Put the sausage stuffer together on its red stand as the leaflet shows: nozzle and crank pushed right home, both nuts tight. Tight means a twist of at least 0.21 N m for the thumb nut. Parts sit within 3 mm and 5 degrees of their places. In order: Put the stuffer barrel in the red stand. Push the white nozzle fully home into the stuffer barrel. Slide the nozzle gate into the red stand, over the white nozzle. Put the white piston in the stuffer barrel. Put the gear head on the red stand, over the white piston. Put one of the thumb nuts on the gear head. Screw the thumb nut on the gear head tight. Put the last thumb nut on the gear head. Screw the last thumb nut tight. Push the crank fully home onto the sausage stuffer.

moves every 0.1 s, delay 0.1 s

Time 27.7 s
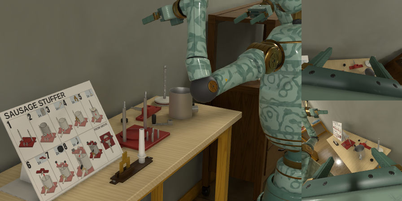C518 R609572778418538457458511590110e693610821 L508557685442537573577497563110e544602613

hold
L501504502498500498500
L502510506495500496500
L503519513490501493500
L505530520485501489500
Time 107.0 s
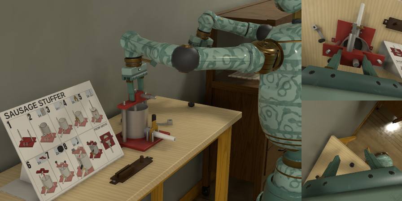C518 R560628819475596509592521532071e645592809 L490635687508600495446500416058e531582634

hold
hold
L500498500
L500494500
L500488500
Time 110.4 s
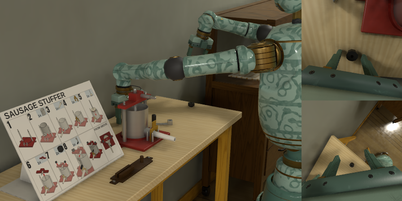C518 R560628819475596509592521532071e645592809 L475674727500600500436500423057e527602680

hold
L501499500500500500460
L501499500500500500460
L500499500500500500460
L500499500500500500490
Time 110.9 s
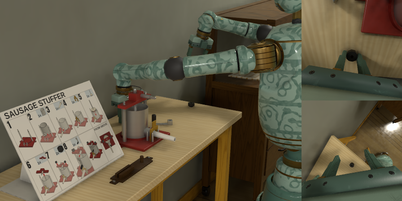C518 R560628819475596509592521532071e645592809 L475674727500600500436500423030e527602679

L501496500500500500490
L501492499500500500490
L500485499
L500477500
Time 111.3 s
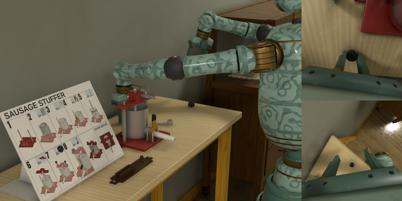C518 R560628819475596509592521532071e645592809 L475673727500600500436500423030e526601679

L501476500
L501482500
L501489499
hold
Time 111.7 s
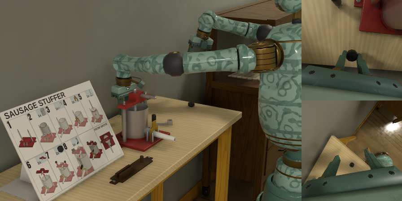C518 R560628819475596509592521532071e645592809 L475664727500600500436500423030e525596677

hold
L500499500
hold
hold
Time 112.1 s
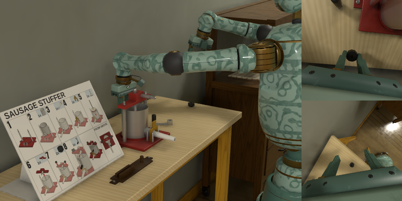C518 R560628819475596509592521532071e645592809 L475663727500600500436500423030e525596677

L499496495500499501500
L497490489
L495482480500498501500
L493475472500496502500
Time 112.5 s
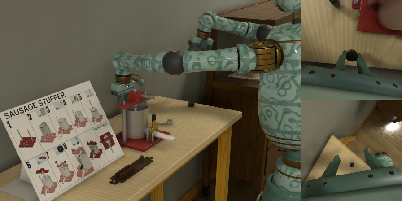C518 R560628819475596509592521532071e645592809 L474662725499600500437499423030e525595674

L493469463500494503500
L494465457500493502500
L496465454500493501500
L498465452500493501500
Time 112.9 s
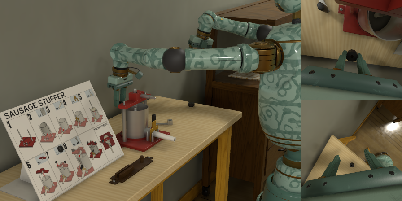C518 R560628819475596509592521532071e645592809 L470649710495600500443497418030e524588659

L501467451500493500500
L504469450500492500500
L508473451500491499500
L511477455500491497500
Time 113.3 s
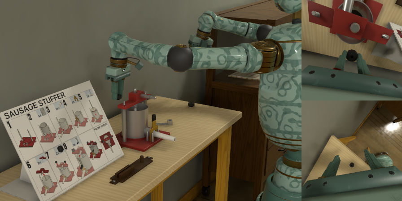C518 R560628819475596509592521532071e645592809 L470636691494600500451498413030e528583641

L513485463500491496500
L515493472500491496500
L512498483500494497500
L509500491500496498500
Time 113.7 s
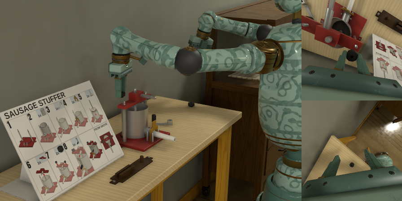C518 R560628819475596509592521532071e645592809 L474628673498600500464499407030e533583629

hold
hold
hold
hold
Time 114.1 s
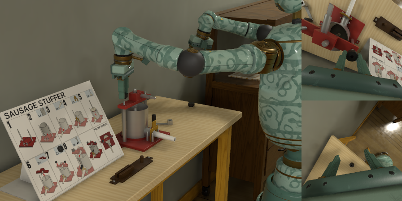C518 R560628819475596509592521532071e645592809 L477628670500600500469500405030e534584627

hold
L501502499
L501504499
L501504499
L500503500
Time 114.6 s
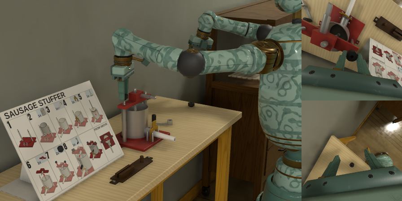C518 R560628819475596509592521532071e645592809 L477629669500600500469500405030e534584627

L500503500
L501504500
L501504500
L500503500
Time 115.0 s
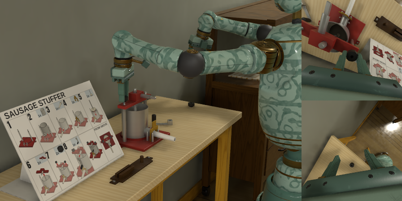C518 R560628819475596509592521532071e645592809 L477631669500600500469500405030e534584627

L501505500
L501507500
hold
hold
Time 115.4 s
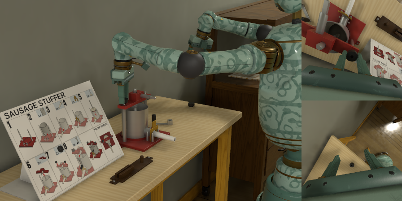C518 R560628819475596509592521532071e645592809 L477633669500600500469500405030e534585626

L501499500500500500500
hold
L501499500500504500500
L501499501500522500500
L501499501500542500500
